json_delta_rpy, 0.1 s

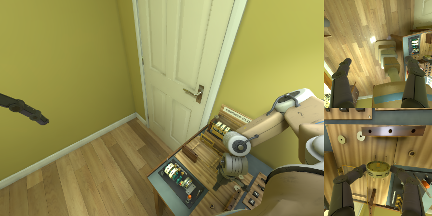R 168 -410 71, 5 -17 -98, -19 97 -18, 52, tips 0 -34 146, 0 34 146. L 400 159 530, 0 0 -100, 0 -100 0, 126, tips 0 75 146, 0 -74 147. Base. Head -30 40. Camera 88 -45 739, 66 -38 -65, -50 -87 0

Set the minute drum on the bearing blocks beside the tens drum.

{"right": {"position": {"x": 11.7, "y": 16.4, "z": 9.0}, "rotation": {"roll": -1.6, "pitch": -2.0, "yaw": 0.3}, "grip": 0.30}}
